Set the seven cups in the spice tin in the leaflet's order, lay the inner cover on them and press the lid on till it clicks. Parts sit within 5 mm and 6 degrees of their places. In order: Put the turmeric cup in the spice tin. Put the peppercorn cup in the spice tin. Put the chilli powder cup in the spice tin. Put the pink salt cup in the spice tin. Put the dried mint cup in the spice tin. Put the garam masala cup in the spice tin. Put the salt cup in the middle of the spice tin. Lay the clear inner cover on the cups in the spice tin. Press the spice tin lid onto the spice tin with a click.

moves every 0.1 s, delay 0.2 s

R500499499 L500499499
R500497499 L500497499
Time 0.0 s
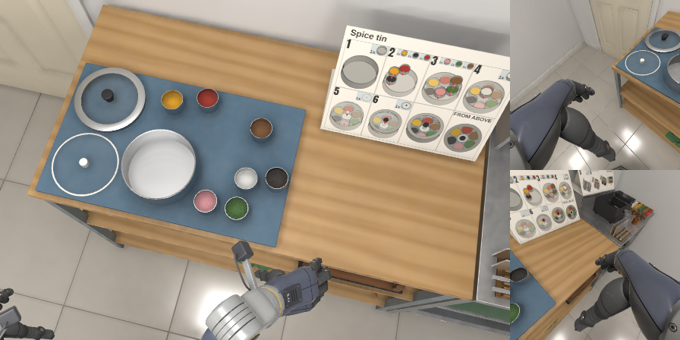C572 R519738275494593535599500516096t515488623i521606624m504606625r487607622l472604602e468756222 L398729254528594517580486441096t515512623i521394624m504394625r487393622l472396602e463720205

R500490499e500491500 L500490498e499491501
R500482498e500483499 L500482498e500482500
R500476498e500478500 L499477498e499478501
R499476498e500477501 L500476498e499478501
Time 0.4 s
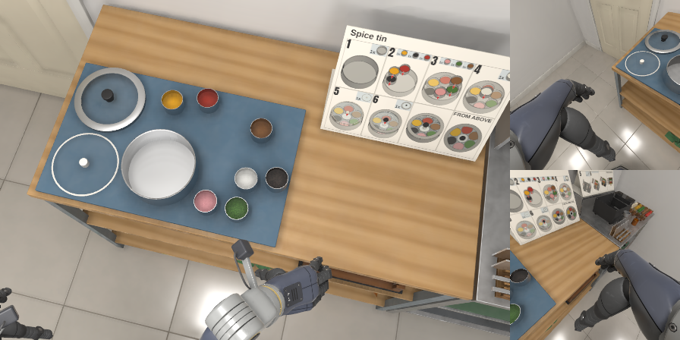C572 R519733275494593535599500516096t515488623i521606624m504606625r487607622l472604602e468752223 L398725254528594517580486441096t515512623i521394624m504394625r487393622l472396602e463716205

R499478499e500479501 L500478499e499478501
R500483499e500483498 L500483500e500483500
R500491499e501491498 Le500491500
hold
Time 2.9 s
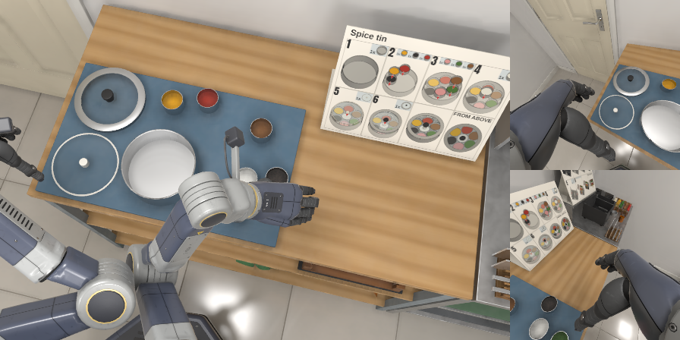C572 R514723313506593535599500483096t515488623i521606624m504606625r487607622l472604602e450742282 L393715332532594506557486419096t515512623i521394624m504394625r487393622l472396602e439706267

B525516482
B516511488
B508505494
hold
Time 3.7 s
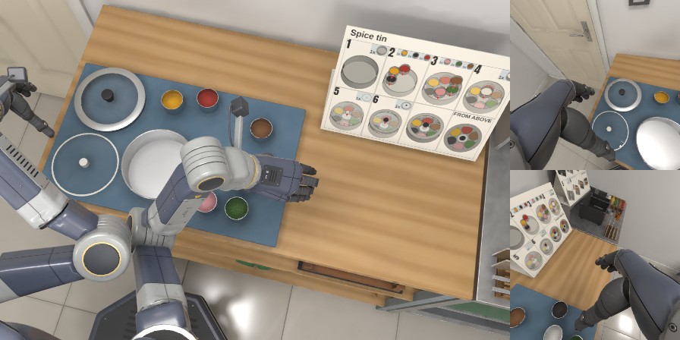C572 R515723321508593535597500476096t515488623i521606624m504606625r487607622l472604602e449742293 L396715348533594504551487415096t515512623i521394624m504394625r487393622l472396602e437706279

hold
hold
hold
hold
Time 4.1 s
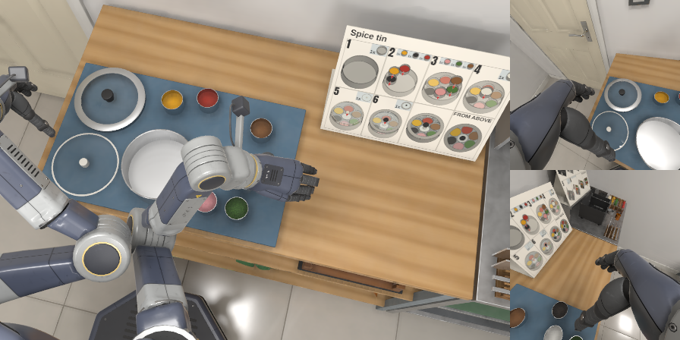C572 R515724322508593535597500476096t515488623i521606624m504606625r487607622l472604602e449742293 L396715349533594504551486415096t515512623i521394624m504394625r487393622l472396602e437706279

Li499500500m500508500r500503501
L499500500i497500500m500530494r500525500l501510505
Li495500500m501553474r501555484l504540505
Li495500500m502551453r502559458l507562484
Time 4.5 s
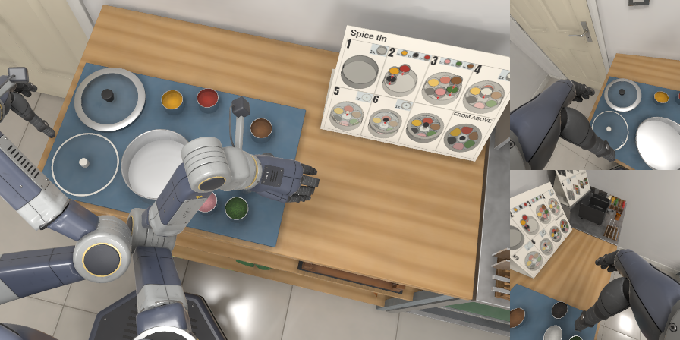C572 R515723322508593535597500476096t515488623i521606624m504606625r487607622l472604602e449742293 L396715349533594504551486415096t515512623i521394624m504395625r487394622l472396602e437706279

Lm502530457r502539446l506552457
Lm501510475l503525456
Lm500501492r501501484l500503473
Lm500501498r501500496l500500493
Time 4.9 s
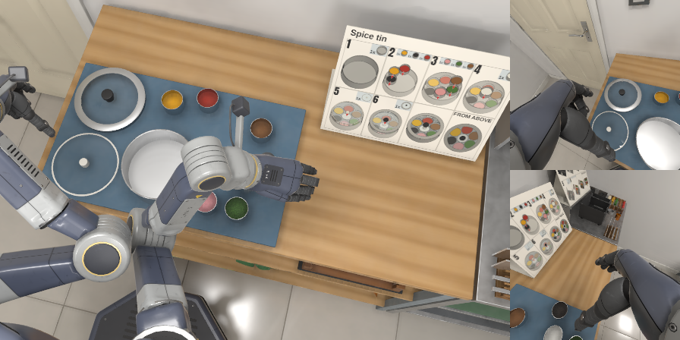C572 R515723322508593535597500476096t515488623i521606624m504606625r487607622l472604602e449742293 L396715349533594504551486415072t515512623i515395624m506455579r489460575l479462577e437706279

Ll501500498
Ri499500500m500493500r500499500 Lr500500499l501500498
Ri497500500m500467494r500480501l501492504
Ri495500500m501444473r501448487l503463506
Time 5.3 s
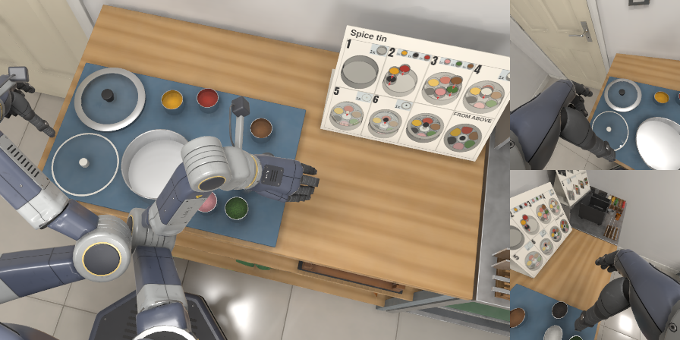C572 R515723322508593535597500476096t515488623i521606624m504605625r487606622l472604602e449742293 L396715349533594504551486415072t515512623i515395624m506457575r490460567l479462562e437706279

Ri495500500m502449457r502437457l507439486 Ll500500499
Rm501472460r502457447l506446460
Rm501492478r502485460l505473455
Rm501498493r501499486l501496473
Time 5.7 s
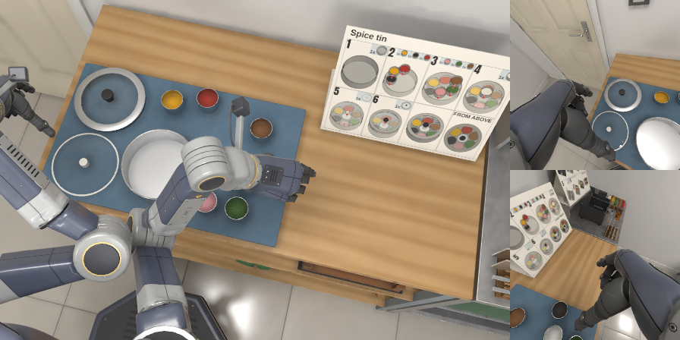C572 R515723322508593535597500476072t515488623i516605624m505545585r489541584l478543590e449742293 L396715349533594504551486415072t515512623i515395624m506457575r490460566l479461560e437706279

Rm500499495r500500498l500500491
Rr500500498
R500499500l500500498
R501498502500498499500
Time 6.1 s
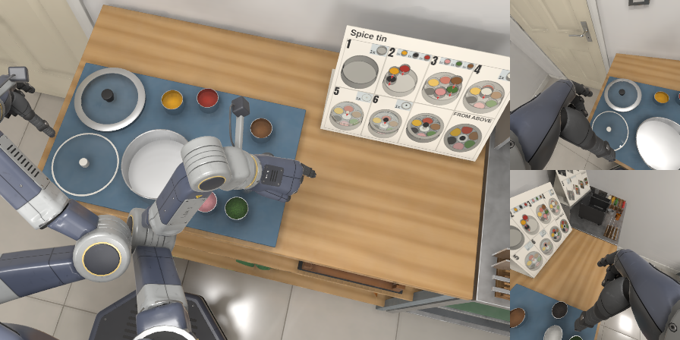C572 R515723322508593535597500476072t515488623i515605624m506544577r490540569l479539563e449742293 L396715349533594504551486415072t515512623i515395624m506457575r490460566l479461560e437706279

R502495505501496497500r500500499l500500498e507502501
R504492508502494496500l500500498e513504501
R506489511501491494500e517504502
R507487515501488492500e520505502
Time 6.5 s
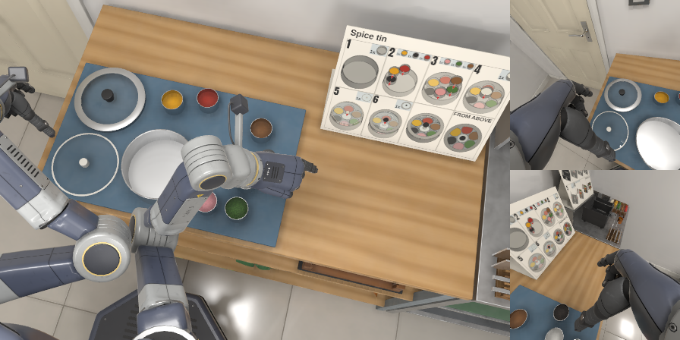C572 R516722324510593536598497481071t515488623i515605624m506543575r490540567l479539561e450742293 L396715349533594504551486415072t515512623i515395624m506457575r490460566l479461560e437706279

R507486518501486490500e525506501
R506486520500484489500e529507499
R505487522499482488500e532507497
R504489524497480487500e534508495
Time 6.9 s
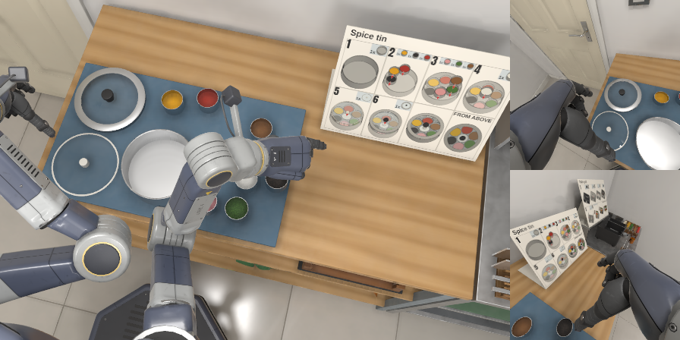C572 R520716333515591539598482503071t515488623i515605624m506543575r490540567l478539560e462745294 L396715349533594504551486415072t515512623i515395624m506457575r490460566l479461560e437706279

R502493524495478486500e536508493
R499498524493477486500e538509490
R497506523491475487500e539509486
R496513521489474488500e539509483
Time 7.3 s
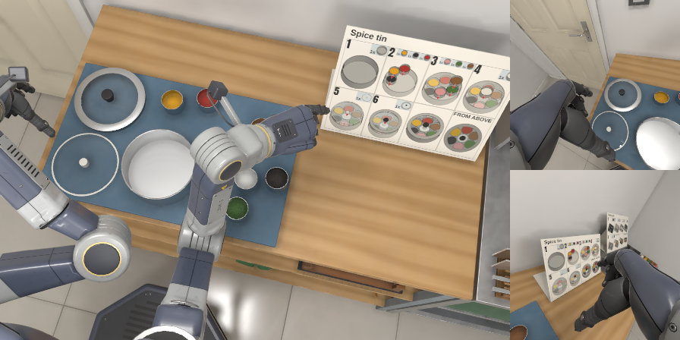C572 R522713344522590537586465536071t515488623i515605624m506543575r490540567l478539560e478749291 L396715349533594504551486415072t515512623i515395624m506457575r490460566l479461560e437706279

R495520518488474489500e538508480
R495528514486473491500e537507478
R495533510485473493500e535506476
R495537505485474495500e532505474
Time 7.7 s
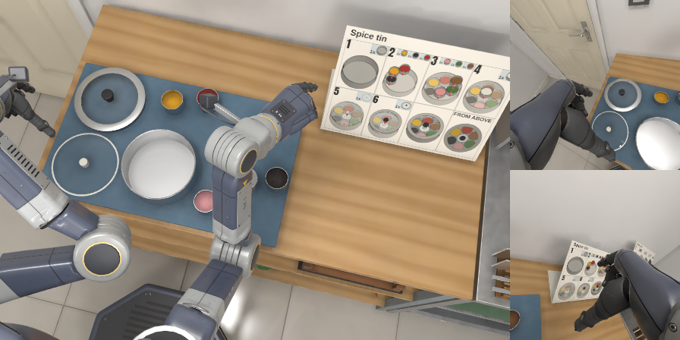C572 R521722352524593527558464573071t515488623i515605624m506543575r490540567l478539560e495752282 L396715349533594504551486415072t515512623i515395624m506457575r490460566l479461560e437706279

R496539500486474496500e529504473
R496539496487475498500e527503473
R497539492488477501500e524502473
R497537488489478503500e521501474
